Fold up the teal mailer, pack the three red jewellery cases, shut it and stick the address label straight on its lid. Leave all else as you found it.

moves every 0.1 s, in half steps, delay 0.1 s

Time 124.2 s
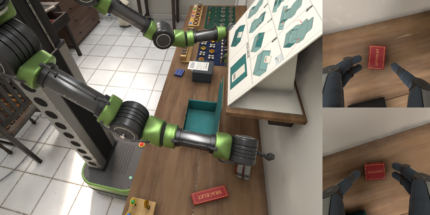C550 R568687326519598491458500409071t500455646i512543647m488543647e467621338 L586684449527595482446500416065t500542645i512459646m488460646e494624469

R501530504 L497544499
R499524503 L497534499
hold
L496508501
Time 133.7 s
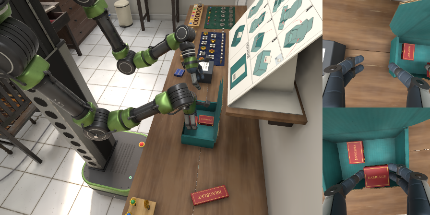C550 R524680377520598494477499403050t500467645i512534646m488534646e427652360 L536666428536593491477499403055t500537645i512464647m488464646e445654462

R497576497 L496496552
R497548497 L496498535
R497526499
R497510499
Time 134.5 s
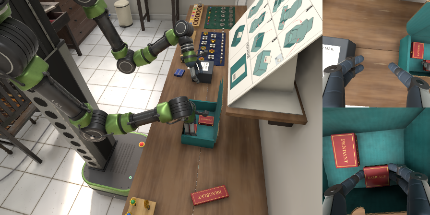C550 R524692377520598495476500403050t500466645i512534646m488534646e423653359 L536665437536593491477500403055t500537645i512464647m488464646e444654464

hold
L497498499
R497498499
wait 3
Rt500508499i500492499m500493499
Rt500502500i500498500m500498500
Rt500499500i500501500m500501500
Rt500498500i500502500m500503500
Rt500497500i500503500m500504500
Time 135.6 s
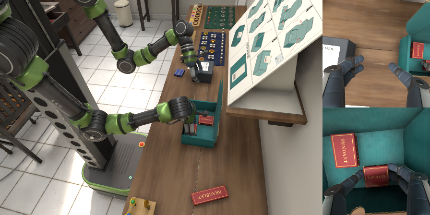C550 R524692377520598495476500403053t500465645i512534646m488534646e423653359 L536665437536593492477500403055t500537645i512464647m488464646e444654464

Ri500503500
hold
Rt500499500
Rt500499500
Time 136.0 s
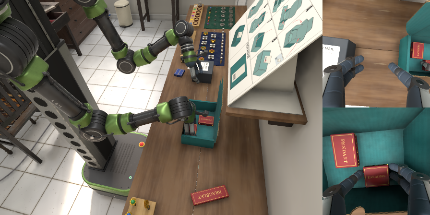C550 R524692377520598495476500403059t500461645i512538646m488538646e423653359 L536665437536593492477500403055t500537645i512464647m488464646e444654464

hold
Rt500499500
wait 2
R497474499t500494500i500506500m500506500
R497444499t500486500i500515500m500514500
R498404494t500478500i500522500m500522500
R495380485499500498500t500476500i500526500m500521500
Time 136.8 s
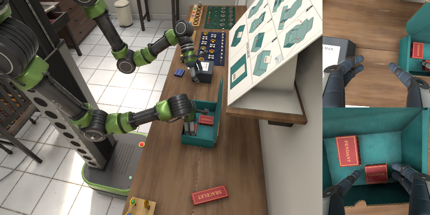C550 R524687376520598495476500403077t500452646i512547647m488547647e424653359 L536665437536593492477500403055t500537645i512464647m488464646e444654464

R487384452498500494500t500473498i500527498m500527498
R477406415498500492500t500473492i500527492m500527492
R468442380496500489500m500522492
R464468360496500487500m500512494
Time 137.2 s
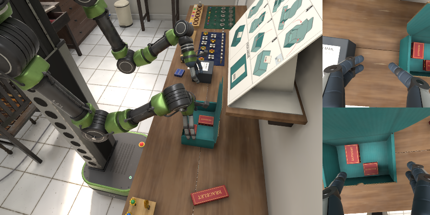C550 R522670368524597494476500403126t500420642i512579643m488578643e426652358 L536665437536593491477500403055t500537645i512464647m488464646e444654464

R460486351495500485500t500496498
R462492350495504485500m500501499
R474496355498518488500
R491498360499536492500
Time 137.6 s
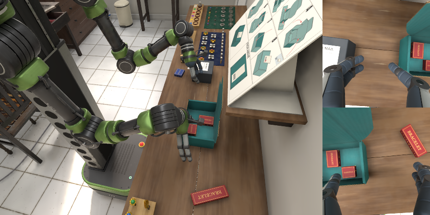C550 R517667344532595492475500403126t500413638i512586639m488586639e421653353 L536665437536593491477500403055t500537645i512464647m488464646e444654464

R510500379502554499500
R524500400503564503500
R533500420506570506500
R537500431506572506500
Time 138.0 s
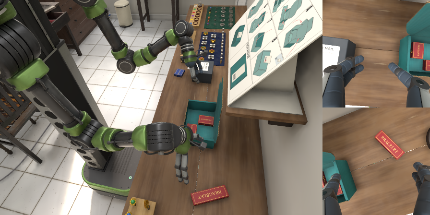C550 R517667326530594486453502412126t500413638i512586639m488586639e421653348 L536665437536593492477500403055t500537645i512464647m488464646e444654464

R539500437506572506500
R539500439506570506500
R539500439506570506500
R537506440506570506500
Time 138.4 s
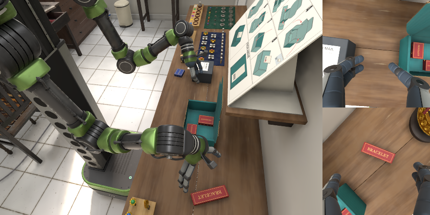C550 R524668314517596480419502441126t500413638i512586639m488586639e427651346 L536665437536593492477500403055t500537645i512464647m488464646e444654464

R537528444506566506500
R530554450506558506500
R521572466503538503500
R509574482
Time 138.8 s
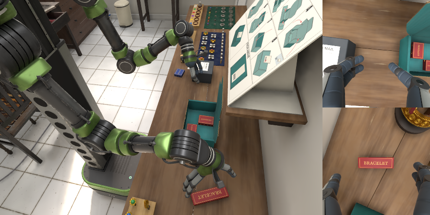C550 R530673304505598480403500474126t500413638i512586639m488586639e434648343 L536665437536593492477500403055t500537645i512464647m488464646e444654464

R501554496500508500500
R498528501
hold
hold
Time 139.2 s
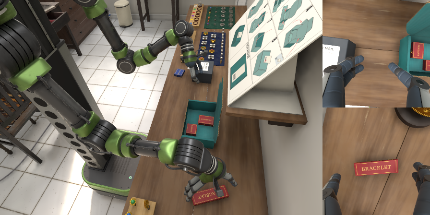C550 R531682303504598480402500480126t500413638i512586639m488586639e434648343 L536665437536593492477500403055t500537645i512464647m488464646e444654464

R498500501
hold
R498508501t500502501i500499500
R498524501t500506503i500496502m500497501
R498540501t500502501i500499500m500501500
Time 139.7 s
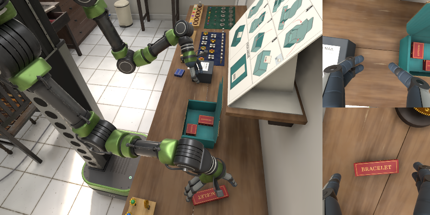C550 R531683303504598480402500480126t500414639i512585639m488585639e434648343 L536665437536593492477500403055t500537645i512464647m488464646e444654464

R498548501t500506503i500497502m500497502
R498548501t500510504i500493503m500493503
R500540500t500512505i500492504m500491504
R498528501t500494497i500503499m500503499
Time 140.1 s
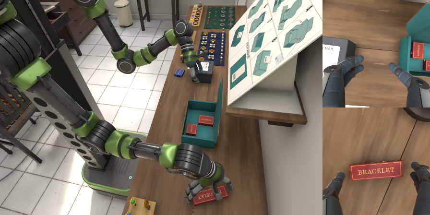C550 R531690303504598480402499480126t500422643i512580642m488581641e432648344 L536665437536593492477500403055t500537645i512464647m488464646e444654464

hold
R498506501t500488495
Rt500495498m500502499
Rt500499499
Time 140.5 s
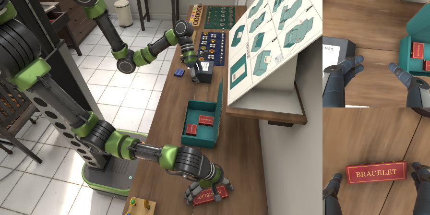C550 R531693303504598480402500480126t500415639i512584641m488585640e432649344 L536665437536593492477500403055t500537645i512464647m488464646e444654464

hold
Rt500507504i500496503m500495503
Rt500511507i500489507m500488507
Ri500488506m500488506
Rt500511504i500487504m500488504
Rt500503501i500498501m500499500
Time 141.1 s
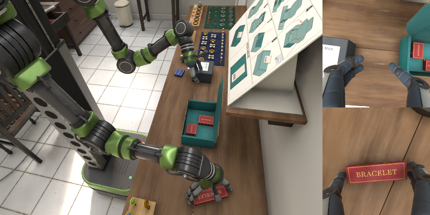C550 R531693303504598480402500480126t500422644i512577645m488576645e432649344 L536665437536593492477500403055t500537645i512464647m488464646e444654464

Rt500506502i500497501m500498501
Rt500511504i500493503m500494503
Rt500513505i500489504m500490504
Rt500515505i500486504m500485505
Rt500516505i500485504
hold
Rm500487504
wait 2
R498474501
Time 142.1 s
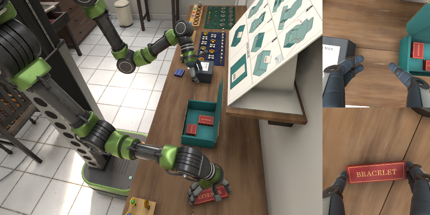C550 R531693303504598480402500480126t500426646i512573646m488573646e432649344 L536665437536593492477500403055t500537645i512464647m488464646e444654464

R499444503
R497400505499496498500
R492374513497486499500 L498498501
R479380528496468495500
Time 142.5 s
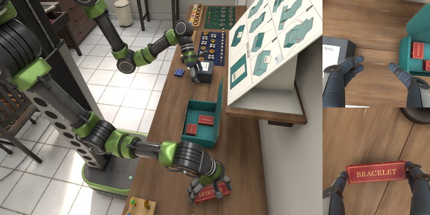C550 R531684303505598480402500478126t500426646i512573646m488573646e433648343 L536665437536593492477500403055t500537645i512464647m488464646e444654464

R468404544494448494500
R460440557492436494500
R457466562491428492500
R458484564491426492500
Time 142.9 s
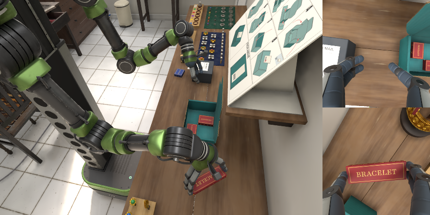C550 R526669310514597478412502453126t500426646i512573646m488573646e431649344 L536665437536593492477500403055t500537645i512464647m488464646e444654464

R458492564493426492500
R458496566493426492500
R459498570494426494500
R464498585494426494500
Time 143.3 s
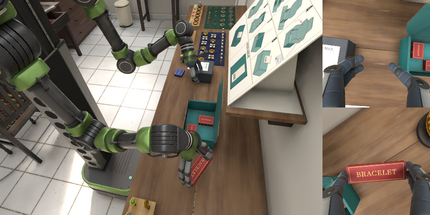C550 R520667321527595482439502421126t500426646i512573646m488573646e424652347 L536665437536593492477500403055t500537645i512464647m488464646e444654464

R474496603495430497500
R496498625496444501500
R517500639500462506500
R536500650502480512500
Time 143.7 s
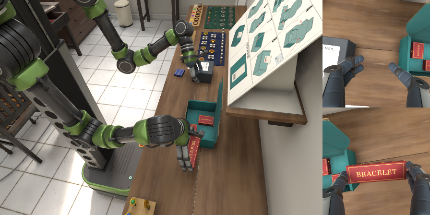C550 R517667338533594490472500404126t500426646i512573646m488573646e420653350 L536665437536593492477500403055t500537645i512464647m488464646e444654464

R545500654504492513500
R550502654504498513500
R551506652504500513500
R547524640504500513500
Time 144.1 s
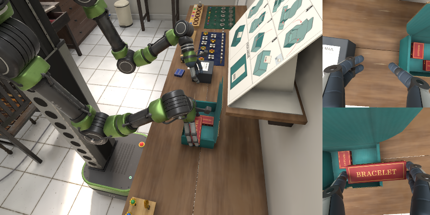C550 R525668363526596493477499403126t500426646i512573646m488573646e427652355 L536665437536593492477500403055t500537645i512464647m488464646e444654464

R539548622504500511500
R524574582
R512590543
R502586512
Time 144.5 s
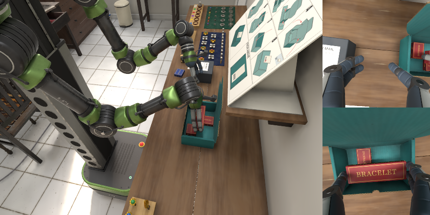C550 R531676381520598494477499403126t500426646i512573646m488573646e434649361 L536665437536593492477500403055t500537645i512464647m488464646e444654464

R498570501
R497542499
hold
hold
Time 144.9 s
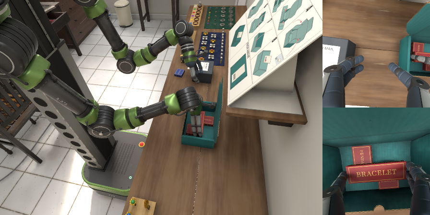C550 R531687382520598495477500403126t500426646i512573646m488573646e432650361 L536665437536593492477500403055t500537645i512464647m488464646e444654464

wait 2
Rt500511504i500490503m500491503
Rt500504501i500497501m500497501
Rt500499500i500501500m500501500
Rt500498500i500502500m500502500
Rt500497499i500503499m500503499
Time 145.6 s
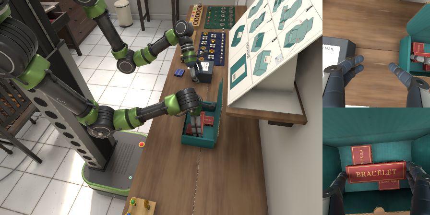C550 R531688382520598495477500403126t500425645i512574646m488574646e431650361 L536665437536593492477500403055t500537645i512464647m488464646e444654464

Rt500497498i500503498m500503498
hold
Ri500502499
hold
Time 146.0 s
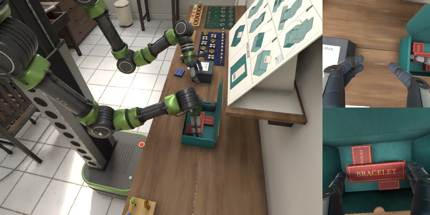C550 R531687382520598495477500403126t500421643i512577645m488577645e431650361 L536665437536593491477500403055t500537645i512464647m488464646e444654464

hold
R497494499
R497472499
R499444498
R500406500
